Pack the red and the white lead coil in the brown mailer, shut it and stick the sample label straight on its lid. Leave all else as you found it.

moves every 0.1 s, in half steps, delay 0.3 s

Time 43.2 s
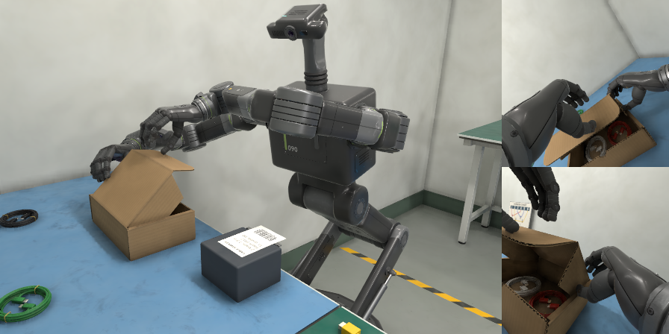C518 R410591497509563423456433440036t514525624i521578626m504574625r488571622l472572609e443593619 L438570496453584473572555542041t515481624i521425625m504425625r488424622l472422609e522540452

Ri500498500m500501500r500505500l500506500 L476534476
Rt501492501i500499500 L477534478499500501500e496542496
Rt501490501 L486540486497500506500t500495500m500501500r500505500l500505500e494558497
Rt501489501 L500544497497500506500t500492500i500503500m500502500e494566497
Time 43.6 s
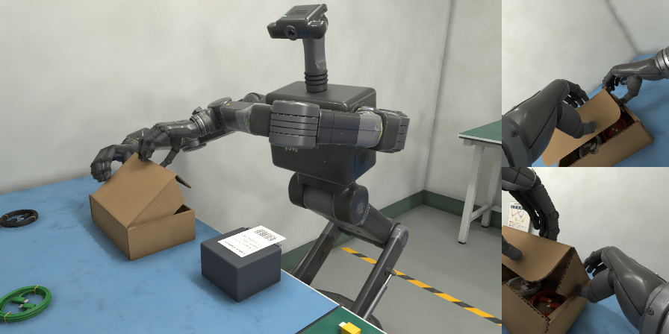C518 R410591497509563423456433440035t514525624i521576626m504575626r488572622l472574609e443593619 L435579494452583472572555542045t515484624i521424625m504425625r488424622l472422609e521545452

Rt501488501 L511546505497500506500e497568497
Rt501487501 L520534511t501493499i499504500e499550501
Rt502486501 L526514517i499503500e499524504
R501492499t502486501 L529508519t500494499i500503500e497520506
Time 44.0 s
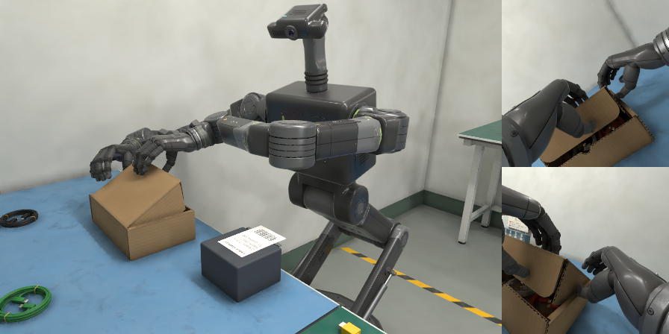C518 R410591497509563423456433440036t514524624i521575626m504575625r488576622l472578609e443593619 L434587493449581471570558541043t515482625i521424625m504425625r488428622l472427609e520558451

R499476501t501485501 L529518522t499498500i500502500m500502500e496538507
R494462500506502497500 L521530515t499505501i500501500m500500499r500496500l500495500e499546507
R490456499514504494500t500495500 L513538510e502548507
R489458497520506491500t499506500 L507540504e504552507
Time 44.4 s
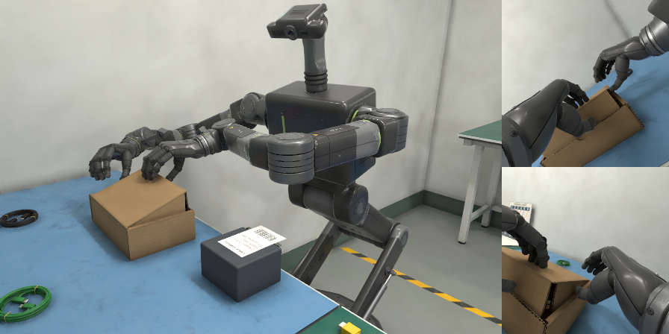C518 R409589497510563423456434440046t516514625i521575626m504575625r488576622l472578609e443592619 L438591496449581470570559541038t515477624i521424626m504424626r488428622l472427609e520564451

R489468497522508488500t499509500 L504544501m500502500e507560507
R490472496525508488500 L503534500e506546506
R489474495525508488500 Li500502500m500503500e504522504
R493478496520506491500
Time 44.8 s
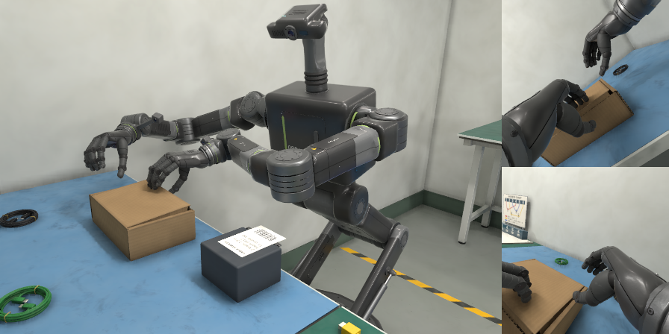C518 R407582497511571430451443435048t515512625i521575626m504575625r488576622l472578609e439586617 L440598498449581471570559541043t515481625i521424626m504423625r487424622l472422609e520572452

Lm500505500
Lm501506500
Li501502499
R501496499 Li501503499m501507500
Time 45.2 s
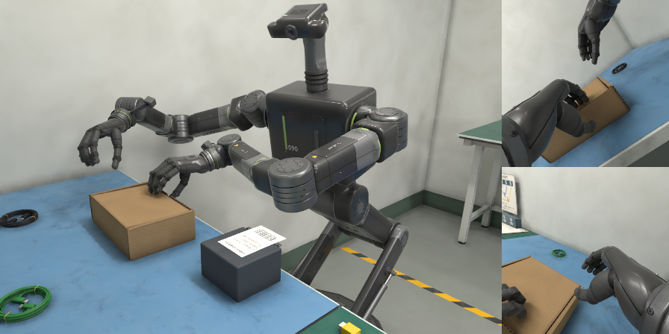C518 R405578496514580441444457429043t515517625i521575626m504575625r488576622l472578609e434583610 L440600498448580470569560541044t515482625i521424626m504422625r487424622l472422609e521577453

hold
Rt500498500i500503500m500503500r500502500l500502500 L501500499t500499500i499500500m500503500r500503500l500503500
L500472500t501492499i499503500r500505500l500504500
Ri500502500 L501442501m500502499r500504500
L503420503t501492499i500504500m500502500r500499500l501500500e489458500
L506426503t499504500i500499500m500502500r500498500e489446500
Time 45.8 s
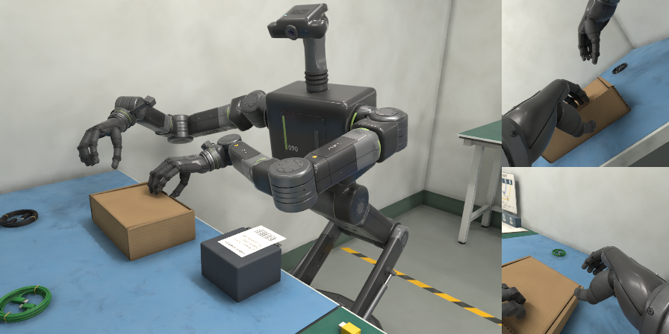C518 R405578496513580441444457429044t515517625i521576626m504576625r488576622l472579609e434583610 L440600498448580470569560541043t515481625i521425625m504422626r487424622l472423609e521577453

L506454503e492460500
Ll500499500
hold
hold
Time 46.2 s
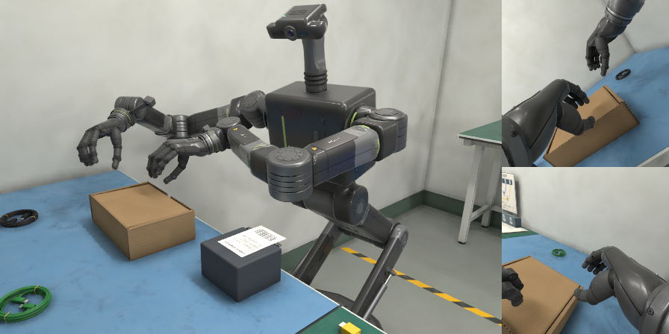C518 R405578496513580441444457429047t515516625i521578626m504578625r488578622l472580609e434583610 L440586498449581471570559541034t515476624i521428625m504426625r487426622l473425609e519568452

hold
hold
hold
R506498500 L503498497
hold
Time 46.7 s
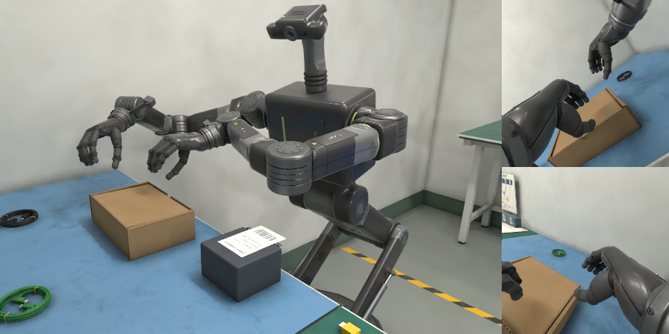C518 R405578496513580441444457429047t515516625i521578626m504578625r488578622l472580609e434583610 L440585498449581471570559541038t515479624i521427625m504427625r487426622l473424609e519567452

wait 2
B498500501
B489500505
B474501511
B461501516
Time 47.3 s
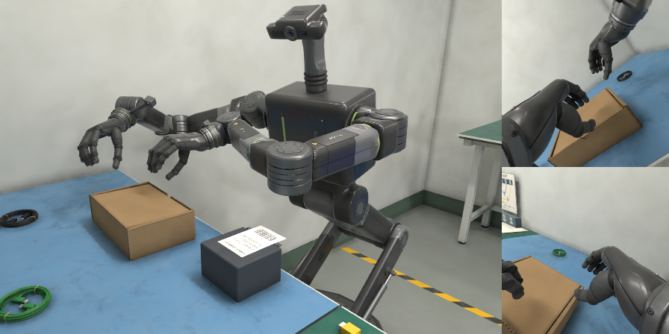C518 R405578496513580441444457429047t515516625i521578626m504578625r488578622l472580609e434583610 L440585498449581471570559541038t515479624i521427625m504427625r487426622l473424609e520568452

B454501519
B457501518
B469501513
B486501506
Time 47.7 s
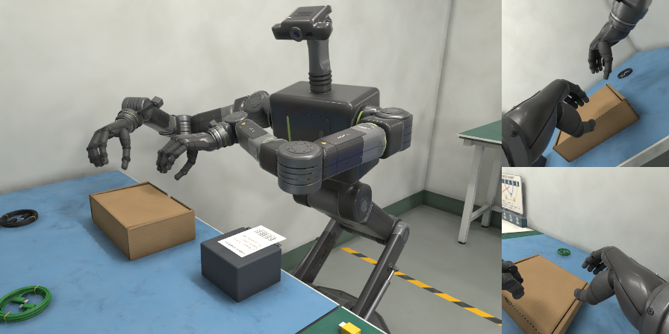C518 R413579498515580442446458428047t515516625i521578626m504578625r488578622l472580609e439583614 L448586501450581469569558543038t515479624i521426625m504427625r487426622l473424609e529567458

R493506490501500499500
hold
hold
hold
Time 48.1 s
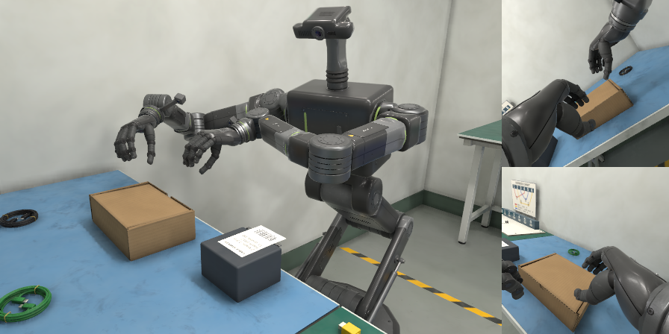C518 R426578503517580442449457426047t515516625i521578626m504578625r488578622l472580609e446583618 L461585507451581467567559545038t515480624i521427625m504427625r487426622l473424609e543568466

hold
hold
hold
hold
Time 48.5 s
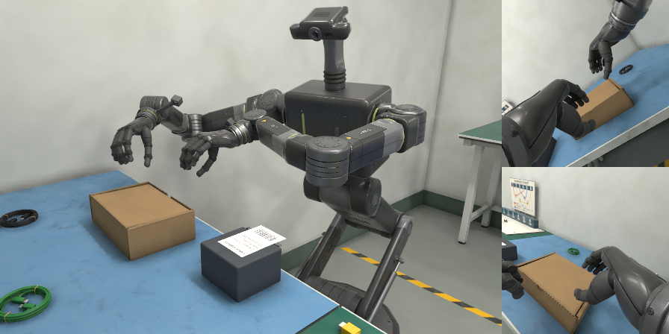C518 R425579502517580442448458426047t515516625i521578626m504578625r488578622l472580609e446583618 L460585506451581467567559546038t515480624i521427625m504427625r487426622l473424609e542568466

hold
hold
L534500469497498506500
L563504435494498508500
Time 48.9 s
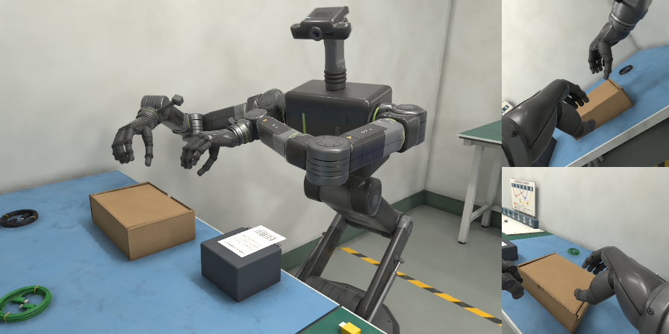C518 R425579502517580442448458426047t515516625i521578626m504578625r488578622l472580609e446583618 L460585506451581467567559545038t515480624i521427625m504427625r487426622l473424609e542568466

L578508419494496508500e577506428
L576508420494496508500e580500436
L576508423492496510500e587502441
L575508425492496510500e593506445
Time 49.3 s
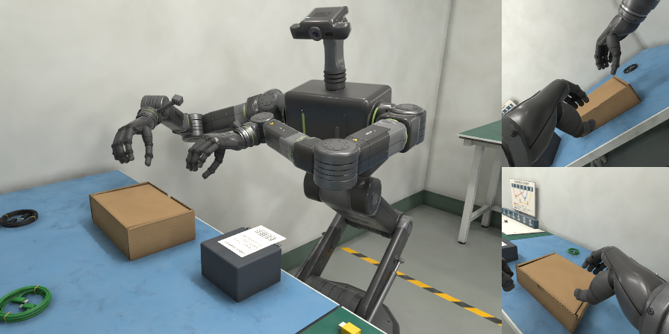C518 R425579503517580442448457426047t515516625i521578626m504578625r488578622l472580609e446583618 L466586500449579465565562545038t515480624i521427625m504427625r487426622l473424609e548569459

L575506422494496508500e600504450
L576506420494496508500e608502456
L576508420492496510500e615502463
L575508422492496510500e620502472
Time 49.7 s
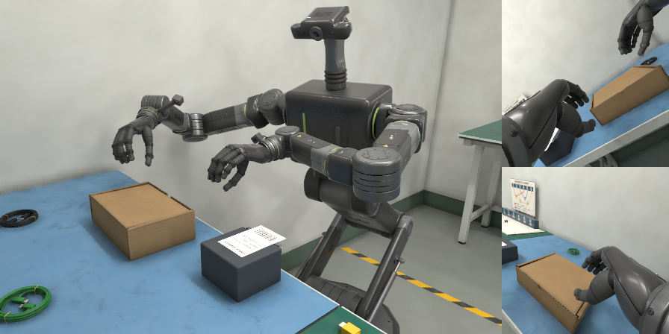C518 R425578502517580442448457426047t515516625i521578626m504578625r488578622l472580609e446583618 L483588481444573459558569543038t515480624i521427625m504427625r487426622l473424609e572570444

L575508422491496508500e626500481
L575506422492496510500e628498492
L573506423494496508500e629496502
L571512423492496510500e624498512
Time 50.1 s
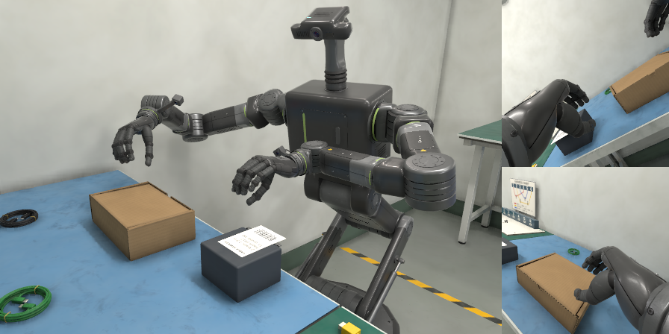C518 R425578502517580442448457426047t515516625i521578626m504578625r488578622l472580609e446583618 L497589466441567455553574541038t515480624i521426625m504427625r487426622l473424609e591570438

L550526433491496514500
L527540446488498516500
L510532469
hold
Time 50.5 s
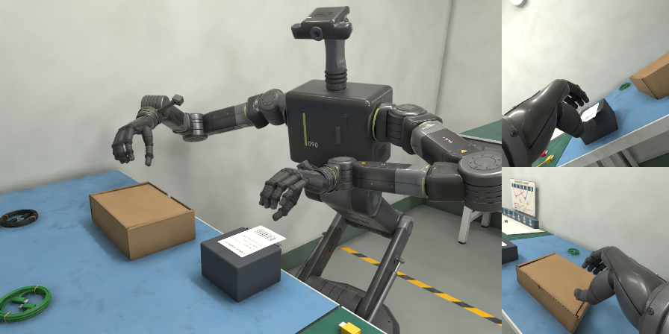C518 R425578502517580442448457426047t515516625i521578626m504578625r488578622l472580609e446583618 L513591447438559449546580538038t515480624i521426625m504427625r487426622l473424609e622570439

L500498500499500501500
L501496501
hold
Rt500504500i500497500m500497500r500497500l500498500 L500498500t500498500i500502500m500503500r500503500l500503500
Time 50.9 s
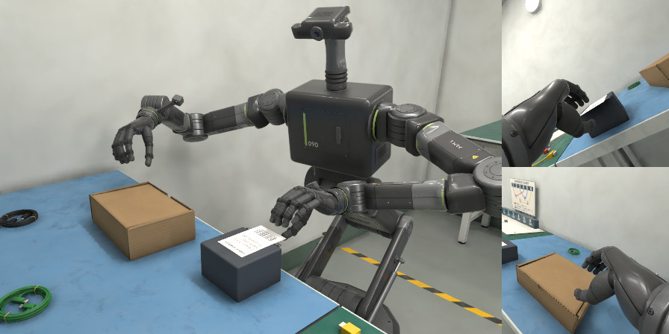C518 R425579502517580442448458426047t515516625i521578626m504578625r488578622l472580609e446583618 L515597441435553446541585534038t515480624i521426625m504427625r487426622l473424609e625573440

Rt500506500i500495500m500495500r500494500l500496500 L489498491t500496500i500504500m500505500r500505500l500505500
Rt500506500i500495500m500495500l500496500 L478498482m500505500r500506500l500505500
Rt500506500i500494500m500495500r500494500l500496500 L474498477t500496500i500504500m500505500r500506500l500505500
Rt500505500i500494500m500495500r500494500l500496500 L477498480i500503500m500505500r500506500l500505500e478494493
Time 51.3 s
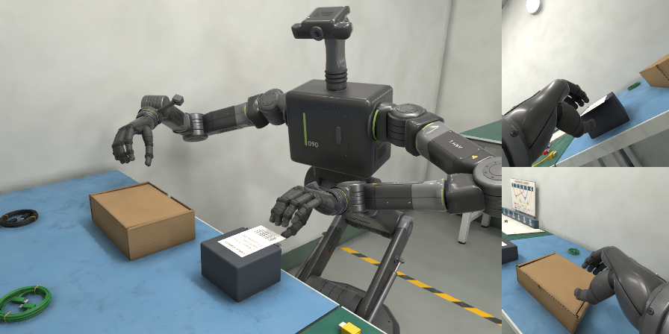C518 R425578502517580442448458426041t515519625i521575626m504575625r488575622l472578609e446583618 L514596441435553446541585534034t515478624i521428625m504429625r487429622l473427609e624573440

Rt500505500i500494500m500495500r500494500l500495500 L486498488t500497500i500503500m500505500r500506500l500505500
Rt500505500i500494500m500495500r500494500l500495500 L496496496t500497500i500503500m500505500r500506500l500505500
Rt500506500i500494500m500495500r500494500l500495500 Lt500497500i500503500m500505500r500506500l500505500
Rt500506500i500494500m500495500r500494500l500495500 Lt500497500i500503500m500505500r500506500l500505500
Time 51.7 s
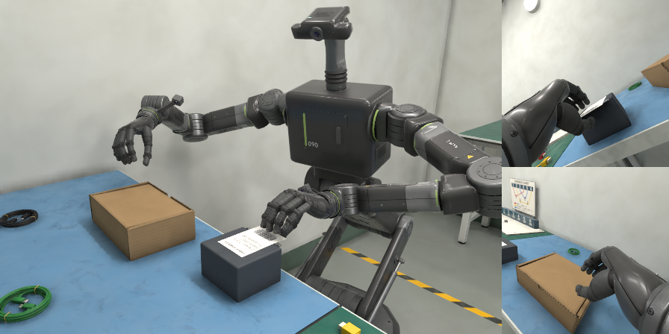C518 R425579502517580442448458426028t515525625i521568626m504569625r488567622l472572609e446583618 L509597436435553446541585534025t515474624i521433625m504436625r487437622l473433609e621573439

Rt500506500i500494500m500495500r500494499l500494500 Lt500496500i500504500m500505500r500506500l500505500
Rt500506500i500494500m500495500r500494499l500494500 Lt500496500m500505500r500506500l500505500
Rt500506500i500494500m500495500r500494500l500494500 Lt500496500i500504500m500505500r500505500l500505500
R500498497503500500500t500506500i500494500m500495500l500494500 Lt500496500i500504500m500505500l500505500
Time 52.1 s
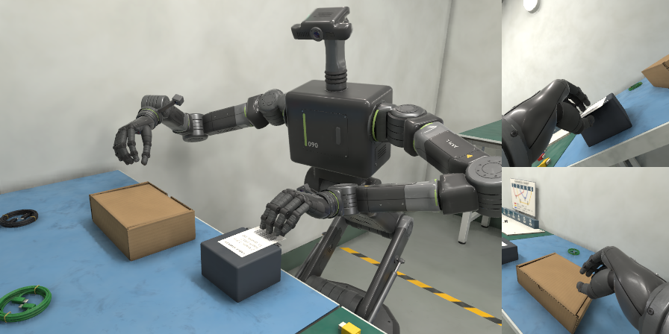C518 R425578502517580442448457426016t515532625i521561626m504563625r488560622l472567609e446583618 L509596436435553446541585534017t515471624i521436625m504441625r487443622l472439609e620573439

R488498478514502501500t500506499i500494499m500495500r500495500l500494500 Lt500496500i500504500m500504500l500504500
R477498456525504501500t500505499m500495500l501494500 Lt500496500i500504500
R472498442530504500500m500495500l501495500 Lt500495500i500504500m500501499
R471498440531504502500t500505498i500497499m500500499 L501498499t500495500i500504500
